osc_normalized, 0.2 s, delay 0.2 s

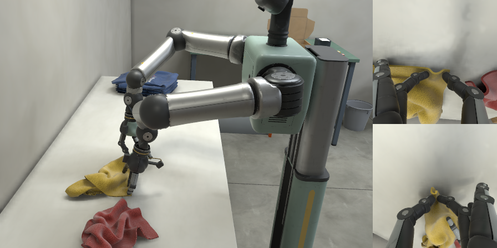R 564 -147 851, 7 12 -99, -93 37 -2, 2, tips 0 -8 145, 23 88 141, 0 12 146, -23 78 145. L 533 49 818, 26 4 -96, -15 99 0, 25, tips 0 24 144, 23 -94 137, 0 -19 145, -23 -96 135. Base. Camera 344 1246 1625, -1 -91 -41, -100 -1 5

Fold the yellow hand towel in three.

[0.000, 0.000, 0.000, 0.000, 0.000, 0.000, 1.00, 0.000, 0.000, 0.000, 0.000, 0.000, 0.000, 0.000, 0.000, 0.000, 0.000, 0.000, 0.000, 0.000, 0.000, 0.000, 0.000, 0.000, 0.000, 0.57, 0.000, 0.006, 0.007, 0.000, 0.000, 0.000, 0.000, -0.007, 0.002, 0.000, -0.022, -0.019, 0.000, 0.000, 0.000]
